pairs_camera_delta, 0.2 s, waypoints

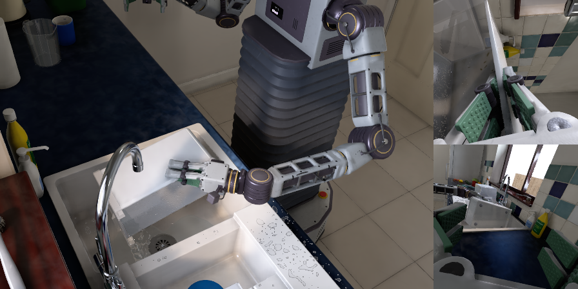R -250 -476 1577, 2 75 -67, -100 -2 -6, 112. L -116 70 1237, -98 -17 12, 0 -54 -84, 6. Camera 1214, 5 -72 -69

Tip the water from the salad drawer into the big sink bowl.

R: position x=+0 y=+0 z=+0 rotation rx=-0.1 ry=+0.0 rz=+0.0 | L: position x=+2 y=+4 z=-2 rotation rx=+3.5 ry=-1.7 rz=+0.9 grip=-6
